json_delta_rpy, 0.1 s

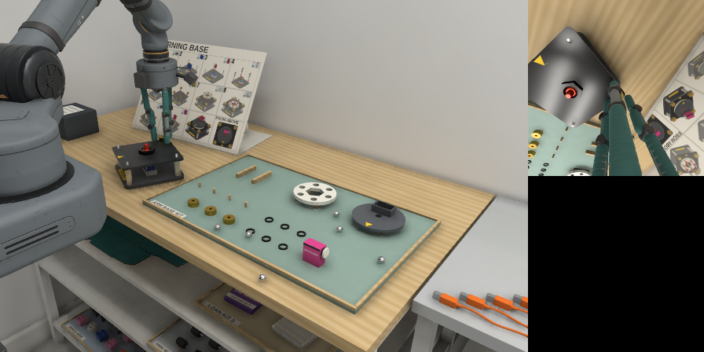R 554 306 877, 0 0 -100, 30 95 0, 33. Camera -171 -648 1319, 69 58 -43, 64 -77 1

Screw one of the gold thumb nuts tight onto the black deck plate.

{"arm": {"rotation": {"roll": 0.0, "pitch": 0.0, "yaw": 2.2}, "grip": 0.15}}
